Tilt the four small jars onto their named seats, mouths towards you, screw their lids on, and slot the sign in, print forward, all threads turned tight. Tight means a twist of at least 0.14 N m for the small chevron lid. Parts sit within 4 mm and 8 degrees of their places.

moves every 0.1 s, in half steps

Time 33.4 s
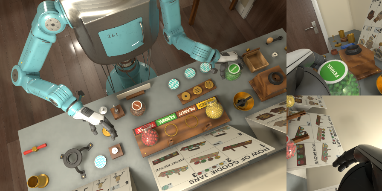C569 R450698286526577442587455479087t515496624i521597626m504598625e357696351 L590717359539586468411526461076t515499625i521407626m504407626e527723421

L438464450530580473500e538500556
L436468448528580474500e538496545
L435470447528580472500e549490538
L435474447528578472500e558484531
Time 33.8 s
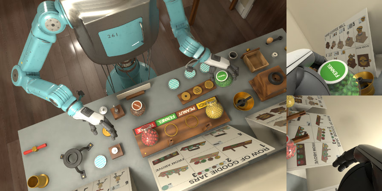C569 R450698286526577442587455479087t515496624i521597626m504598625e357696351 L577711348537586465414546521076t515499625i521408626m504407626e536722431

L436478445528578472500
L435480444528580472500
L433484446527580470500
L433488446524580470500e579458493
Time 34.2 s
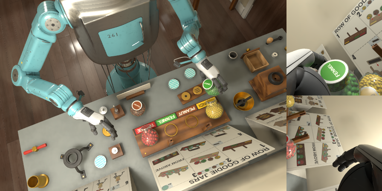C569 R450698286526577441587455479087t515496624i521597626m504598625e357696351 L563708336536586463452551571076t516499625i521408626m504407626e549717433

L433490443524580470500e580452480
L433492443525578469500e573448466
L432496444525578469500
L433500446525578469500
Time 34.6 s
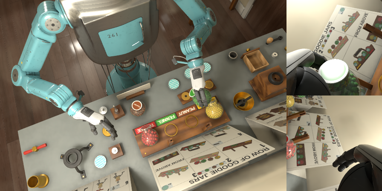C569 R450698286526577441587455479087t515496624i521597626m504598625e357696351 L549707325534585460510539591076t516499625i521408626m504407626e564707426

L435504444524578468500
L436506443525578466500
L435510444525578466500
L435514444522578466500t499480500
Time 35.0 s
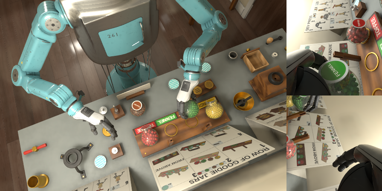C569 R450698286526577441587455479087t515496624i521597626m504598625e357696351 L535710313532584457565513575076t516499625i521408626m504407626e571695411

L435522444522578466500
L433532443522576466500
L438542447518564471500
L445556456513546479500
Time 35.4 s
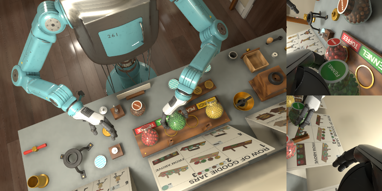C569 R450698286526577441587455479087t515496624i521597626m504598625e357696351 L522718301530584455593486535076t516499625i521408626m504407626e566687392

L464558471506526487500
L484550488503512494500
L497532497
L500514500
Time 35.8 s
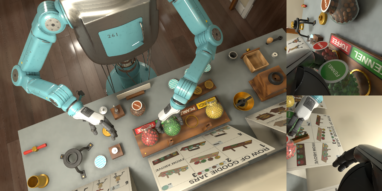C569 R450698286526577441587455479087t515496624i521597626m504598625e357696351 L519727299529584454595481526076t515499625i521408626m504407626e560689387

hold
L499498501
hold
L500500500
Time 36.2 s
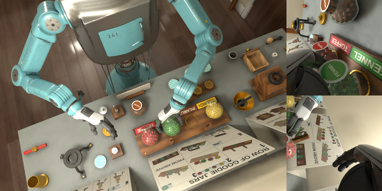C569 R450698286526577442587455479087t515496624i521597626m504598625e357696351 L519728299529584454595481526076t515499625i521408626m504407626e560689387

L500508500
L500518500499500501500
L500520500
L500518500
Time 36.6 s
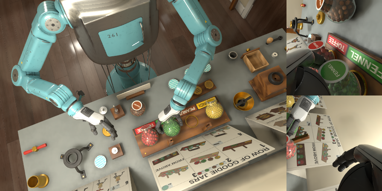C569 R450698286526577442587455479087t515496624i521597626m504598625e357696351 L519731299529584454595482526076t515499625i521408626m504407626e560690388

L500514500
L500510500
L500506500
hold
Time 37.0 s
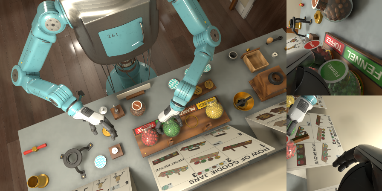C569 R450698286526577441587455479087t515496624i521597626m504598625e357696351 L519733299529584453595482527076t515499625i521408626m504407626e559691388

hold
Lt500485501i499509501m501505500
Lt500495500i500503500m500502500
Lt500501500i500499500m500499500
L500498500t500501500i500499500m500499500
L500496500t500502500i500498500m500498500
L499494501t500502500i500498500m500498500
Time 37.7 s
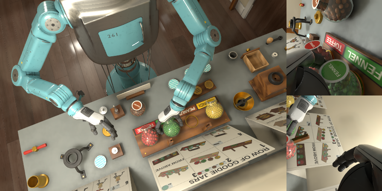C569 R450698286526577442587455479087t515496624i521597626m504598625e357696351 L519733299529584454595482526082t515502625i522405626m504405626e559691388

L493484510t500503500i500497500m500497500
L487470521m500496500
L479448532504504498500t500502500i500498500
L470430540510512495500
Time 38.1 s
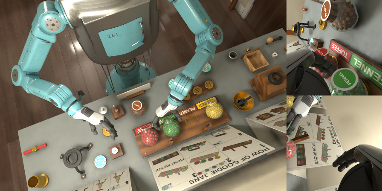C569 R450698286526577442587455479087t515496624i521597626m504598625e357696351 L515725304528584454595481524088t515505625i522401626m504401626e561690389

L460428542522532493500t500501500
L448436540538550491500
L440444537545562492500
L433452536544568493500
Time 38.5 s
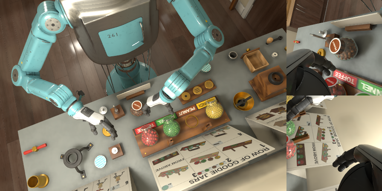C569 R450698286526577441587455479087t515496624i521597626m504598625e357696351 L504712312519593468595475483089t515505625i522401626m504401626e558679378

L427462536542570498500
L424472537541570499500e417446436
L423486535537570504500e416440444
L427500531534568507500e410446454
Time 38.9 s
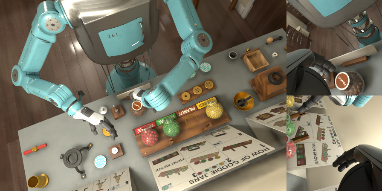C569 R450698286526577441587455479087t515496624i521597626m504598625e357696351 L487708320507599488573487433089t515505625i522401626m504401626e541668365

L440526524527558508500e413466468
L458546516519546509500e424492480
L479552508510526507500e451504491
L493544502506510503500e474506499
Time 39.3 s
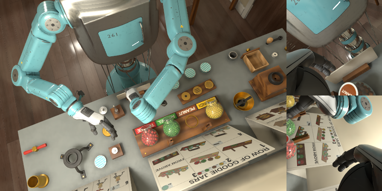C569 R450698286526577442587455479087t515496624i521597626m504598625e357696351 L480716324500600500552500415089t515505625i522401626m504401626e526665360

L500524500e493502499
hold
hold
L501500499
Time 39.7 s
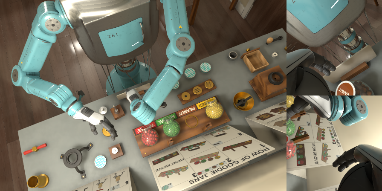C569 R450698286526577441587455479087t515496624i521597626m504598625e357696351 L480718324500600501552501415089t515505625i522401626m504401626e525665360

hold
hold
L500504500t500495500i499505500m500505500
L500506500t500489500i499510500m500510500
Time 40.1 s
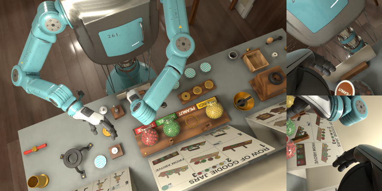C569 R450698286526577441587455479087t515496624i521597626m504598625e357696351 L480719324500600501552500415083t515502625i521405626m504404626e525665360

L500510500t500497500i500501500m500500499e500492500
L499512499t500491501i500505501m500502500
L499514499497500500500t500498500i500503500m500504500
L499518499i500502499m500505500
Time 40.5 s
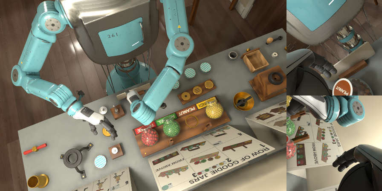C569 R450698286526577442587455479087t515496624i521597626m504598625e357696351 L480722324500600500552500415070t515495625i521411626m504409625e525664360

L500520500t500500499i500500499m500504500
L500518500
L500516500t500490500i500507501m500504500
L500514500t500498500i500502500m500501500
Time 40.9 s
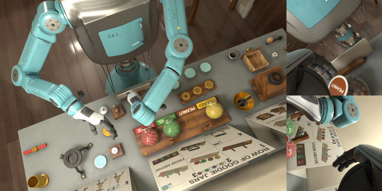C569 R450698286526577442587455479087t515496624i521597626m504598625e357696351 L480725323500600499552500415062t515491625i521413626m504413625e524666360

L500510500t500502500
L500506500
L500504500m500499500
hold
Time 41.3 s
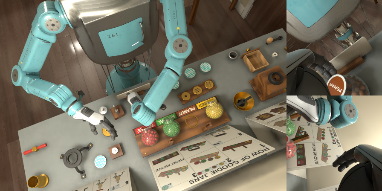C569 R450698286526577442587455479087t515496624i521597626m504598625e357696351 L480727323500600499552499415067t515494625i521412625m504412625e523667360

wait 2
Lt500496500i500505500m500505500
hold
Lt500496500i500505500m500505500
Lt500496500i500505500m500505500
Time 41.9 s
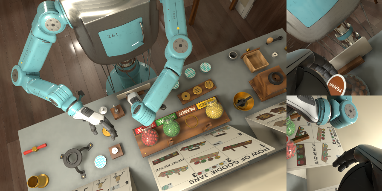C569 R450698286526577442587455479087t515496624i521597626m504598625e357696351 L480727323500600499552499415059t515491625i521417625m504417625e523667360

Lt500496500i500505500m500505500
Lt500496500i500505500m500505500
Lt500496500i500505500m500505500
Lt500496500i500505500m500505500
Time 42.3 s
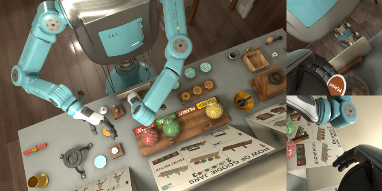C569 R450698286526577442587455479087t515496624i521597626m504598625e357696351 L480727323500600499552499415049t515486625i521423625m504423625e523667360

Lt500496500i500499500m500505500
Lt500499500i500501500m500501500
Lt500490499i500507499m500503499
Lt501479496i500515497m500507498
Lt502472493i499518496m500510497
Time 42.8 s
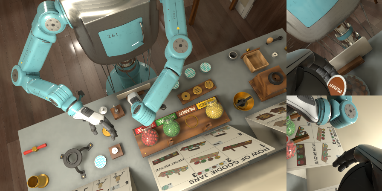C569 R450698286526577442587455479087t515496624i521597626m504598625e357696351 L480727323500600499552499415043t515483624i521425625m504425625e523667360

hold
L500488500t502473493i499519496m501512497
L500470500
L500444500500498500500
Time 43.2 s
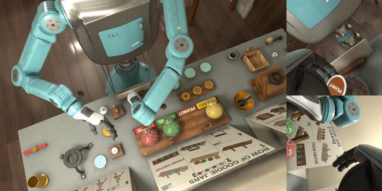C569 R450698286526577442587455479087t515496624i521597626m504598625e357696351 L480723323500600499552499415042t515483624i521426625m504426625e524666360

L500418500499498499500e521456495
L500396500496496499500e525438493
L503384500496496499500e524422494
L503386500496496499500e518426498
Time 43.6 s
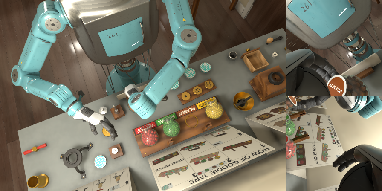C569 R450698286526577441587455479087t515496624i521597626m504598625e357696351 L480701323501600496555496416042t515483624i521426625m504426625e529654359

L504398498e509430502
L504422498499498499500e503440505
L507452498499498499500
L506478500
